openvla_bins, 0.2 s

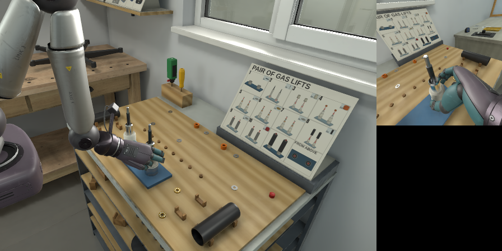R -124 97 845, 20 28 94, 94 22 -27, 53, tips 15 13 124, 24 80 126, 6 81 125, -10 39 62, -22 40 56. Base. Camera 629, 5 -85 -52

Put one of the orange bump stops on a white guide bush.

127 126 120 128 128 128 141 128 128 128 128 128 128 128 128 128 128 128 129 128 128 128 128 128 128
